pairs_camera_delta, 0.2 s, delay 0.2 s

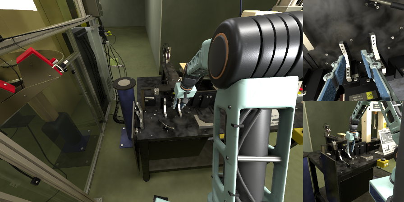R 168 28 739, -3 56 83, -100 5 -7, 41. Base. Camera 611, 0 -76 -65

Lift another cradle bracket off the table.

position x=+61 y=-14 z=-22 rotation rx=-18.0 ry=+1.4 rz=-1.0 | base forward=+0 left=+0 turn_left=+0.0
